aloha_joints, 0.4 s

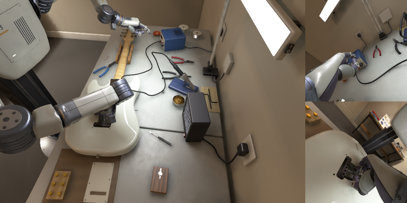R joints 79 18 -98 77 114 -97 -135, 455 -66 57, -3 12 -99, -98 -21 1, 4, tips 17 33 106, 18 61 108, 6 43 71, -10 42 62, -21 39 56. L joints 46 99 -77 135 5 -63 105, 430 464 138, 32 20 -93, -79 -48 -37, 0, tips 33 -78 94, 29 -110 121, 5 -40 64, -10 -37 59, -22 -37 54. Torso joints 639. Base. Camera 791 -405 716, -19 58 -79, 95 31 0
[0.803, 1.719, -1.346, 2.358, 0.086, -1.107, 1.836, 0.00, 0.033, -0.078, 0.094, 0.029, -0.110, 0.121, 0.005, -0.040, 0.064, -0.010, -0.037, 0.059, -0.022, -0.037, 0.054, 1.370, 0.322, -1.715, 1.350, 1.981, -1.699, -2.363, 0.04, 0.017, 0.033, 0.106, 0.018, 0.061, 0.108, 0.006, 0.043, 0.071, -0.010, 0.042, 0.062, -0.021, 0.039, 0.056, 0.639, 0.000, 0.000, 0.000]

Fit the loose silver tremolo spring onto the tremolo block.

[0.804, 1.720, -1.345, 2.357, 0.087, -1.106, 1.836, 0.00, 0.033, -0.078, 0.095, 0.029, -0.111, 0.121, 0.005, -0.040, 0.064, -0.010, -0.037, 0.059, -0.022, -0.037, 0.054, 1.423, 0.223, -1.739, 1.235, 2.069, -1.844, -2.342, 0.04, 0.017, 0.033, 0.106, 0.018, 0.060, 0.108, 0.006, 0.043, 0.072, -0.010, 0.041, 0.064, -0.022, 0.039, 0.058, 0.639, 0.000, 0.000, 0.000]
